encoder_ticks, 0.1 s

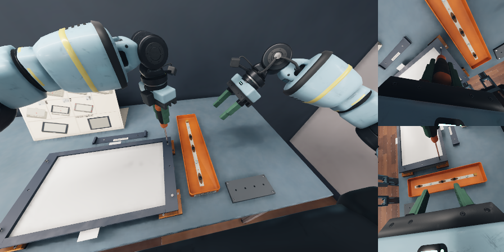R joints 106 53 -68 96 -64 78 133, 521 -190 213, 0 65 -76, 100 0 1, 62. L joints 129 11 -95 78 105 -91 15, 527 18 203, 0 0 -100, -78 -62 0, 29. Torso joints 429. Base. Head -10 45. Camera 182 -14 492, 70 -13 -70, -18 -98 0
3249,2648,1275,3142,1314,2932,3558,62,3515,2177,972,2941,3237,1009,2221,29,429,0,0,2048,1932,2557

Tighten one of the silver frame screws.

3250,2648,1276,3143,1315,2932,3559,62,3534,2174,945,2940,3260,1028,2552,0,429,0,0,2048,1932,2557
